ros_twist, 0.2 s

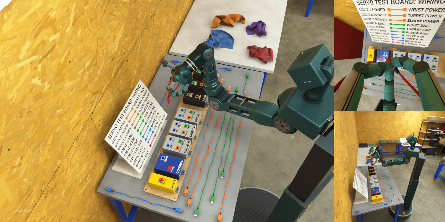R 545 231 479, 23 43 -87, 11 -90 -41, 2, tips 0 -1 146, 12 7 152, -12 7 152. Base. Camera -207 841 1556, 49 -38 -78, -66 -75 -5

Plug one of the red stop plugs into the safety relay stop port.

twist: {linear: {x: 0.017, y: -0.033, z: 0.001}, angular: {x: 0.01, y: 0.00, z: -0.04}}
gripper: {position: 0.005}
thumb: {thumb_x: 0.000, thumb_y: 0.000, thumb_z: 0.000}
index: {index_x: 0.000, index_y: 0.000, index_z: 0.000}
middle: {middle_x: 0.000, middle_y: 0.000, middle_z: 0.000}
cmd_vel: {linear: {x: 0.000, y: 0.000}, angular: {z: 0.00}}
